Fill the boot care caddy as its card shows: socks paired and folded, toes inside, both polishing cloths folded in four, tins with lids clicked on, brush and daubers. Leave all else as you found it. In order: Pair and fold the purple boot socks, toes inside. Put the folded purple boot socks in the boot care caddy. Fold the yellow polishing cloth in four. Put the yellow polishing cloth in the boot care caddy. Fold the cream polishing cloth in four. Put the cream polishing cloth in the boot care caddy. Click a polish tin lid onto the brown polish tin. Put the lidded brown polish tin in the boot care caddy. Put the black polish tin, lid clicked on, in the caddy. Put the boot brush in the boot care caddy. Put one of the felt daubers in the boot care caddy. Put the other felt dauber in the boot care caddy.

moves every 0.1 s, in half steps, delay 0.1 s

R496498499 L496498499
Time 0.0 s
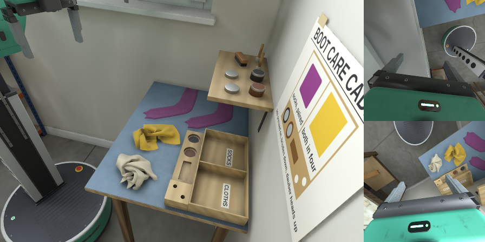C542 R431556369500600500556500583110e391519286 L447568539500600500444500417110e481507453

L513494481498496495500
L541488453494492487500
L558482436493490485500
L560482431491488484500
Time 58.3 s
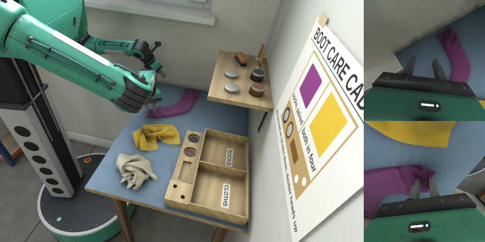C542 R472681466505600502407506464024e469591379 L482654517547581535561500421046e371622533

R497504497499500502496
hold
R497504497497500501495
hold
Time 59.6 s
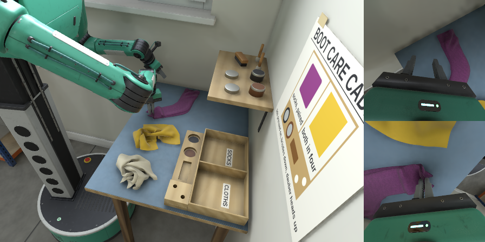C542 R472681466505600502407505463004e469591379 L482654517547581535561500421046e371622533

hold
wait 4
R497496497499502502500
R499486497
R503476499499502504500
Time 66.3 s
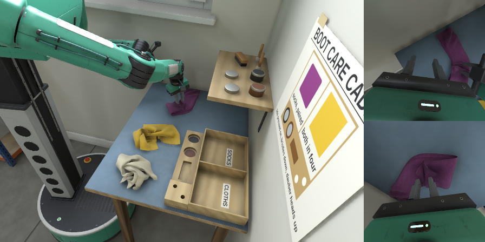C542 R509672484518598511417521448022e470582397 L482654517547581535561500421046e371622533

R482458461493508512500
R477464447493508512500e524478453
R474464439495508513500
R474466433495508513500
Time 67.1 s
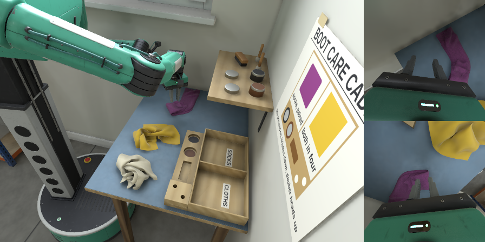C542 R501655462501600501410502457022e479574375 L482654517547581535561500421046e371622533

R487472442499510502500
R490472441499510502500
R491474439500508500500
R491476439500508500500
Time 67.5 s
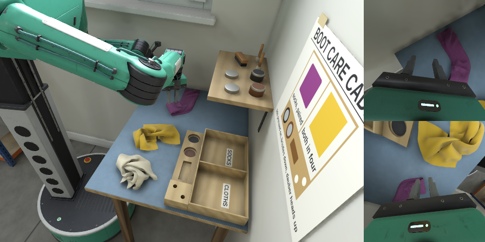C542 R499649450500600500407500464022e480571361 L482654517547581535561500421046e371622533

R492478442500508500500
R494482453499508502500
R497486467
R498492482500502500500e500490487
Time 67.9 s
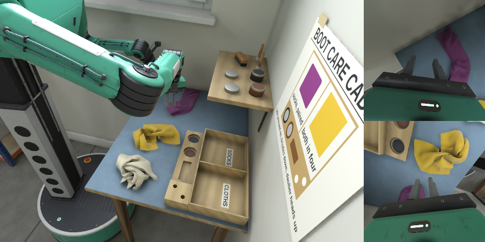C542 R497645438500600500405500469022e480568349 L482654517547581535561500421046e371622533

hold
hold
hold
hold
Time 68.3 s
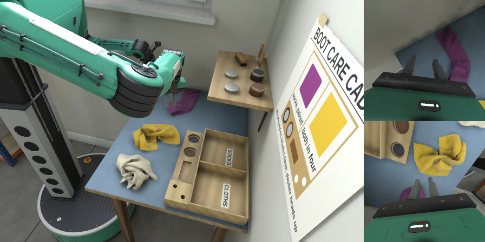C542 R497644435500600500405500470022e480567347 L482654517547581535561500421046e371622533

Le493514467
Le483524436
Le484524423
Le486520422
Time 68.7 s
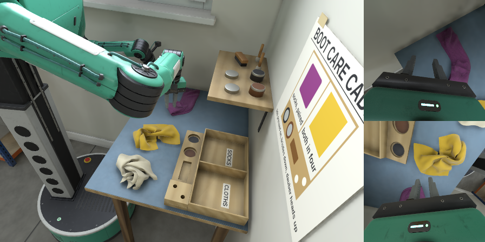C542 R497644436499600500405499470022e480567347 L482654517547581535561500421046e369625526

L499498497e489518419
Le492516418
Le494512423
L497498497e499506451
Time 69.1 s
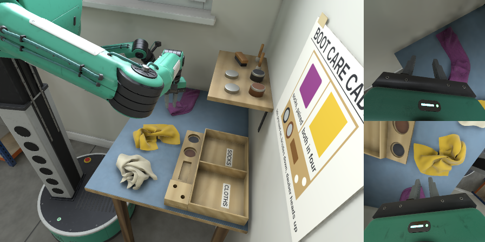C542 R497644435499600500405500470022e480567347 L482654517547581535561500421046e366628509

Le502502484
hold
hold
R493496491500496500500 L503500493499508502504
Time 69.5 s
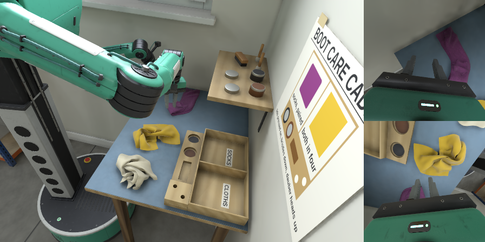C542 R497644435500600500405500470022e480567347 L482654517547581536561500421046e365629502

R486494480500490500500 L507500481498516506500
R481494470500486500500 L510500474499522508500
R478492462500484500500 L514502469498526510500
R477492459500482500500 L514502467497528509500
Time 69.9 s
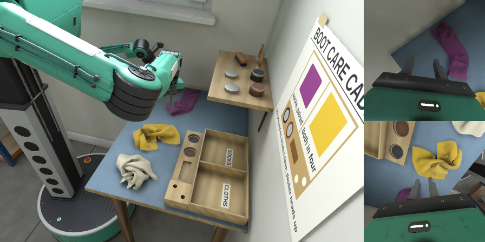C542 R494643431499600500407499463022e479566343 L484654513547584529550502413050e367629506

R478492462500482500500 L514502469497528509500
R477490464500482500500 L513502471498528510500
R477490464500482500500 L513502471498528510500
R476492461500482500500 L511504470496528511500
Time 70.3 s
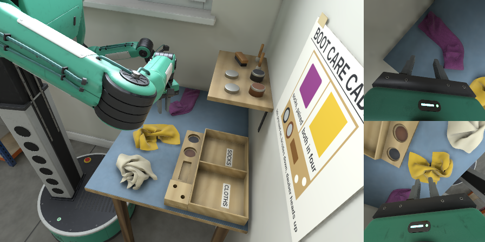C542 R490642422500600500413500450022e477564334 L488655506545587517530504405050e373629512

R476494461500482500500 L511504470496528511500
R478492462500482500500e491480467 L511504470497528509500
R478492462499482502500 L509502471498528510500
R476492461499482502500 L507504475498528510500
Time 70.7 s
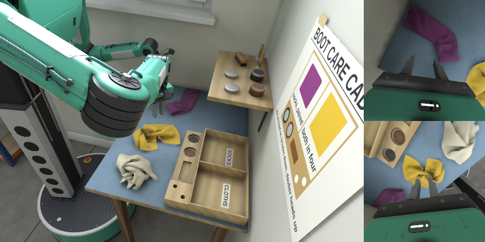C542 R485640414500600500421500438022e475561326 L491657500541591506508503400050e380629517

R475492463500482500500 L508504473496530511500
R478490462500482500500 L507504475496530511500
R478492462500484500500 L506504477498528510500
R478492462500484500500 L506504477501528509500
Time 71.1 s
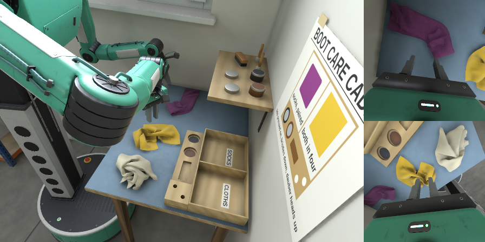C542 R481639406500600500430500429022e471558318 L492658495534594497488501401050e387629522

R475492463500482500500 L505504476501528509500
R475492463500482500500 L504504478504528508500
R477492464498482499500 L505504481505528508500
R483494470498486499500 L505506481505528508500
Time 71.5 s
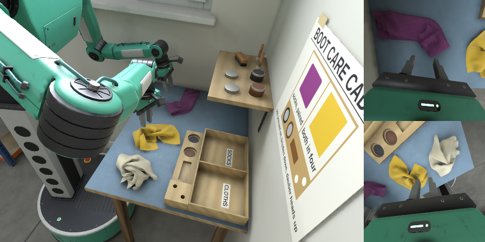C542 R476637397500600500441500419022e467555310 L494659489525596492464502407050e395628526

R488496481499490502500 L505506481506528507500
R493496491 L504508482505528508500
L504508484507528509500
L504508484505528508500
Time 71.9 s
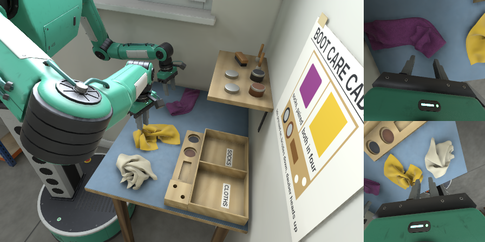C542 R474637393499600500446499416022e464553306 L496661485518598492447503415050e403626528

L502508484505528508500
L502508484506528507500
L504506484506528507500
L503508486505528508500
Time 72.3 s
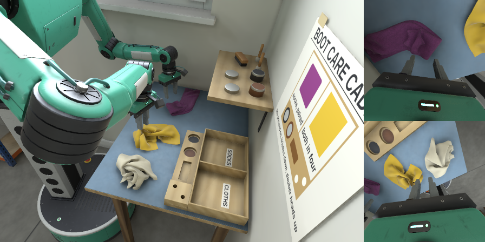C542 R474637393499600499446499416022e464553306 L497664481510599494428503431050e410625529

L501510485505528508500
L501508485505528508500
L500508487506528507500
L502506490504522506500
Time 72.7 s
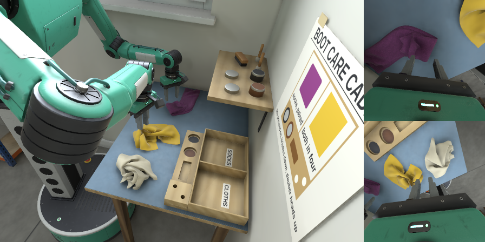C542 R474637393499600499446499416022e464553306 L497666478503600497416501446050e417623529

L500504494503514503500
L499502497501508503500
hold
L498498499
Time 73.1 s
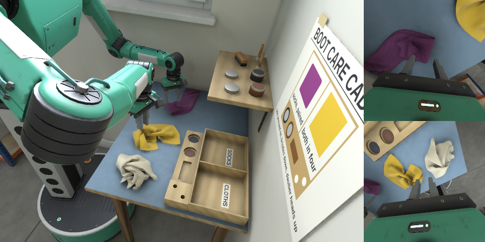C542 R474637393499600500446499416022e464553306 L498667477499600500409499458050e421622529

hold
L498498499501500498496
L500504496
L500512489501502498496
L499518485501504496500
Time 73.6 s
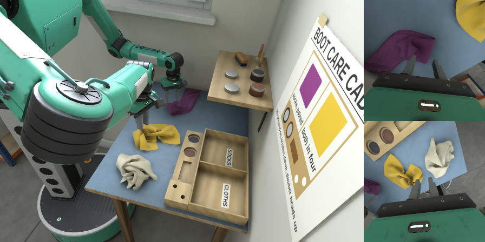C542 R474637393499600500446499416022e464553306 L498668476500600500409500458046e421622529

L499522485501504496500
L499526491501502496500
L499528497
L498528499501502498500
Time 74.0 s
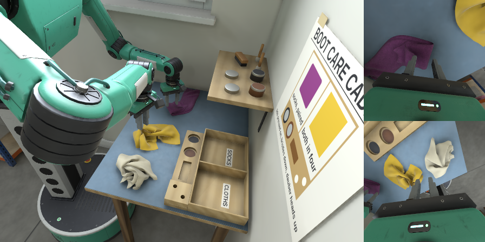C542 R474637393499600500446499416022e464553306 L498673473502600501408503460042e421623527

L497528501
L497522501
L497516501
hold
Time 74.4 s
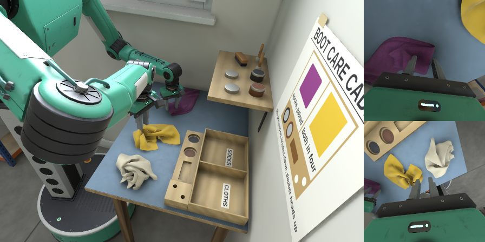C542 R474637393499600500446499416022e464553306 L498679473503600502408503461042e420624526

hold
hold
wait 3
L499502502
L499502504
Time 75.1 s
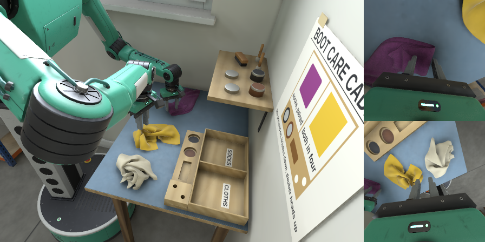C542 R474637393499600500446499416022e464553306 L498680473503600501408504461042e420624526

hold
L497500501
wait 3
L497502501
hold
L497504501
hold
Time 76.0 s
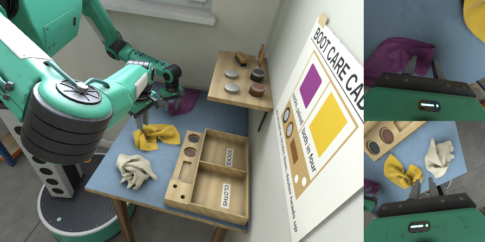C542 R474637393499600500446499416022e464553306 L498680474503600501408504461042e420624526

hold
L497504501
hold
L497504501499500502495
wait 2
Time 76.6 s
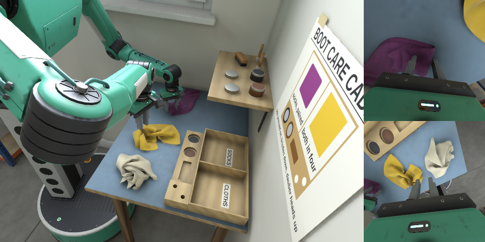C542 R474637393499600500446499416022e464553306 L498681473504600501408504461042e420624526

L497506501
L497506501500498500494
L496504500
L496504500499500502495
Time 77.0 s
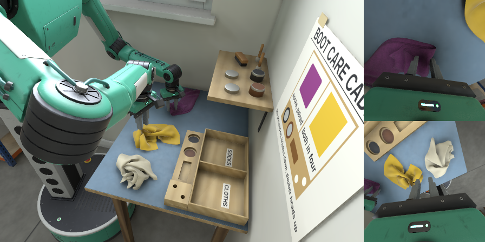C542 R474637393499600500446499416022e464553306 L499681474504600501408504460032e420624526

hold
L496506499499500502495
hold
L494504500499500502494
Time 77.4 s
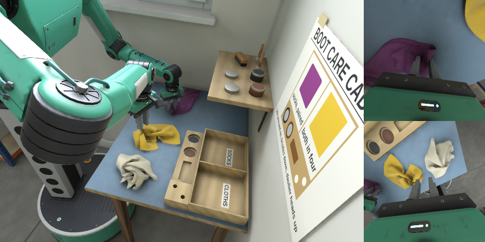C542 R474637393499600500446499416022e464553306 L499681474504600501408504460023e420624526

hold
L496506500499500502495
hold
L496504499499500502495
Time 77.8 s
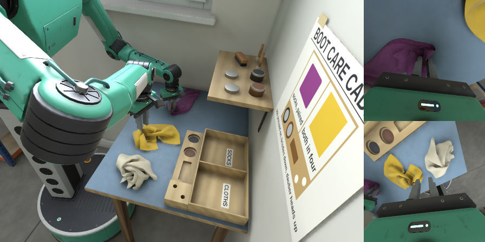C542 R474637393499600500446499416022e464553306 L499681474504600501408504460013e420624526

hold
L496506499499502502497
hold
L496504500
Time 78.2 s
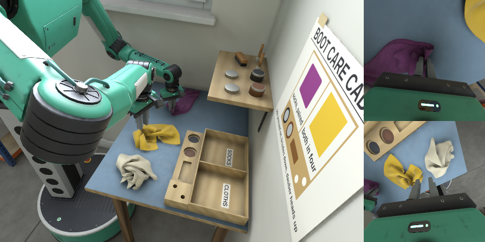C542 R474637393499600500446499416022e464553306 L499681474503600501408504460007e420624526

hold
hold
hold
hold
hold
L496506499
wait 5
L496504500
hold
hold
hold
hold
L496506499
hold
hold
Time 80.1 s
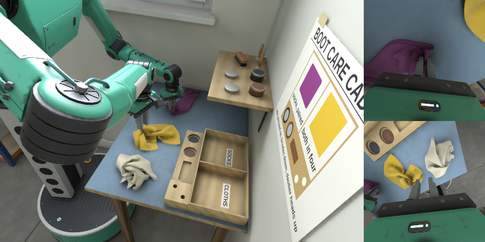C542 R474637393499600500446499416022e464553306 L499681474503600501408504461007e420624526

hold
hold
hold
L496504500
hold
hold
hold
hold
L496506499
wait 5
L496504500
hold
hold
hold
hold
L498506499
hold
hold
hold
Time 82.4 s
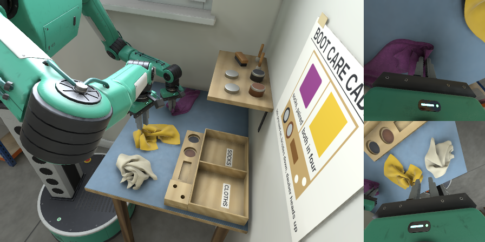C542 R474637393499600500446499416022e464553306 L499681474503600501408504461007e420624526

L496504499
hold
hold
hold
hold
L496506500
hold
hold
L496504499
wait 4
L491502495
L487498489
L481496482
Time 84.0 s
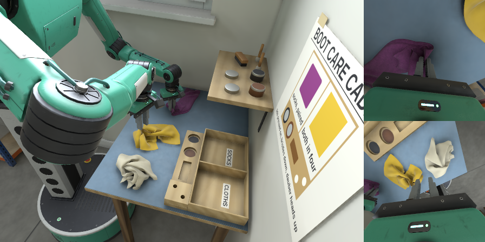C542 R474637393499600500446499416022e464553306 L498681474503600501408504461007e420624526

L478492479500500500500
L477492476
L477494475
L476496474
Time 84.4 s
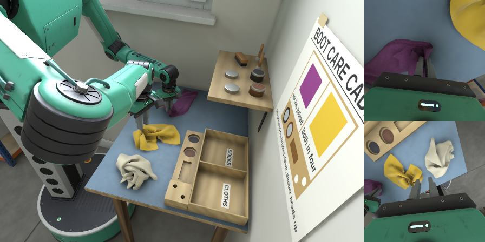C542 R474637393499600500446499416022e464553306 L495679470503600501408504460007e418625525

L475496476
L476496478
L478494479
L481490482
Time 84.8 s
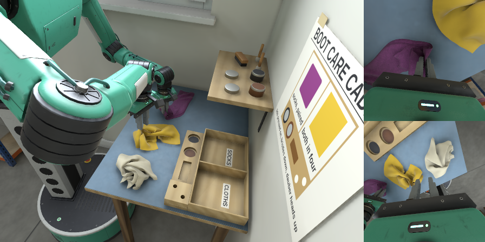C542 R474637393499600500446499416022e464553306 L489679464503600501408504460007e415626523

L484486486
L488484491
L493486495
L496490499
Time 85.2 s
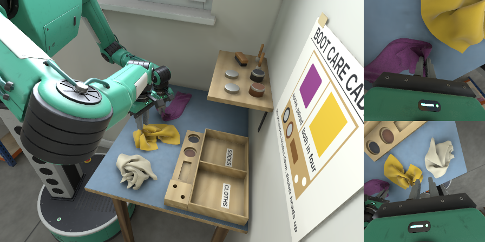C542 R474637393499600500446499416022e464553306 L486676460503600501408503461007e414627521

hold
hold
hold
hold
L500486506499494502500
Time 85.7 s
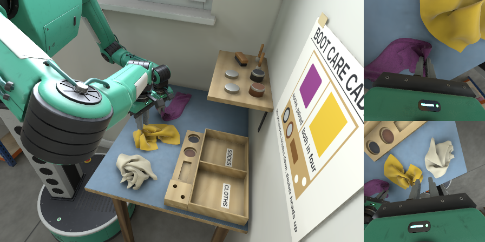C542 R474637393499600500446499416022e464553306 L486675460503600501408503460007e414627521

L502474511499490504500
L504466517499486504500
L507462522499482504500
L509462522499480504500
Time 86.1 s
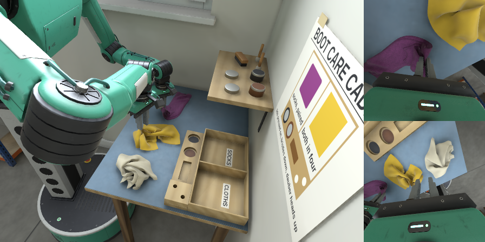C542 R474637393499600500446499416022e464553306 L487669463501600500412501452007e415627522

L511464523499480502500
L512468524500478500500
L514472525500478500500
L514474525500478500500
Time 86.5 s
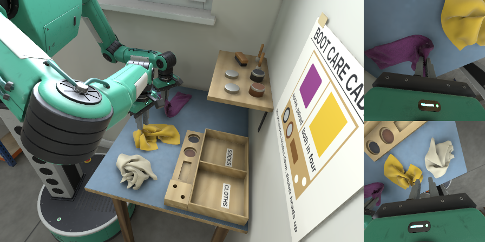C542 R474637393499600500446499416022e464553306 L489662468500600500421500439007e416626522

L514478526499478497500
L515482529497480497500
L516482532497480497500
L518484532498480495500
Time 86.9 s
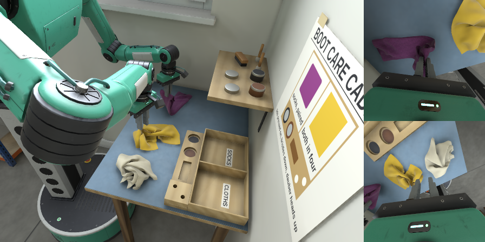C542 R474637393499600500446499416022e464553306 L493658474501600498432499427007e416626523

L517486534498480495500
L515490533497478497500
L516494532497478497500
L516498532498480495500
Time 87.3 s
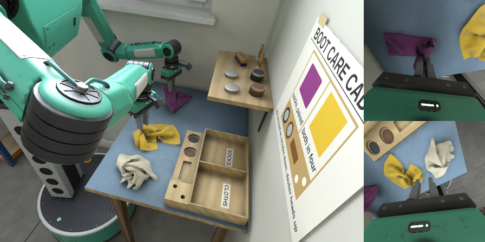C542 R474637393499600500446499416022e464553306 L497655481504600497443500418007e415626524

L516502532498480495500
L516504532498478495500
L516504532498478493500e492504493
L515506529498480493500
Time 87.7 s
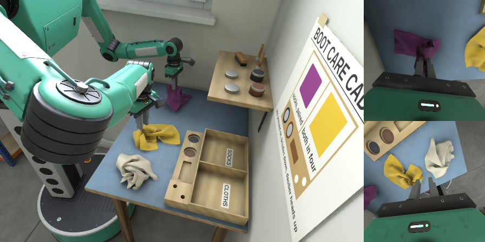C542 R474637393499600500446499416022e464553306 L501656488508600495457499410007e413626525

L515510529500480496500
L515512529500478496500
L515514529500478496500
L513518528500478496500
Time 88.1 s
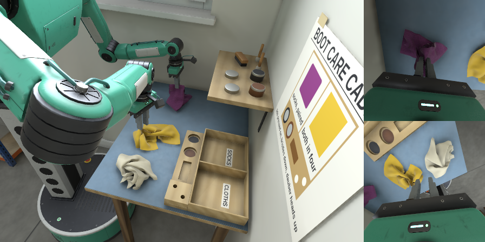C542 R474637393499600500446499416022e464553306 L505659495513599496474500404007e411627524

L514522526500480496500
L512526526500480496500
L512528524500478496500
L511534523501480498500
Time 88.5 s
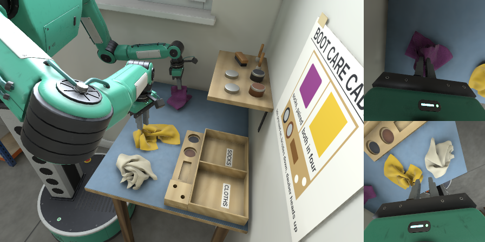C542 R474637393499600500446499416022e464553306 L508664501517599498489500401007e410627522

L509538521500482500500
L507530515501486498500
L505520510501492498500
L500510506500496500500
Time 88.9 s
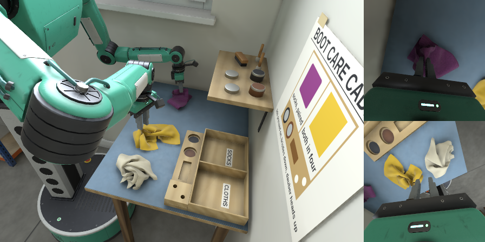C542 R474637393499600500446499416022e464553306 L511672505517598500501500400007e410628520

hold
L498500499
hold
L498498499
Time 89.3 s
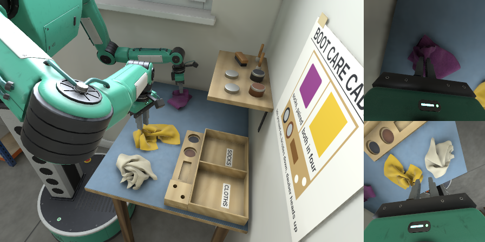C542 R474637393499600500446499416022e464553306 L511673506517599500502499400007e410628520

L498496499
L497492497
L494490493
L492488488
